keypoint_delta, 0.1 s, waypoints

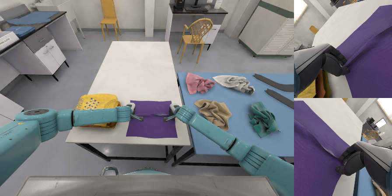R 161 632 351, 0 100 0, 1 0 100, 22, tips 15 25 124, 21 64 125, 4 61 125. L -93 631 355, 0 100 0, -1 0 -100, 18, tips 15 -28 125, 21 -60 126, 5 -60 125. Base. Head 0 52. Camera 1447, 0 79 62, 100 0 0

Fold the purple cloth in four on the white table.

R500503499500500508500499496t500504500i500497500m500498500 L499504500500499507499499492t500495500i500504500m500503500 B500499500 E500500
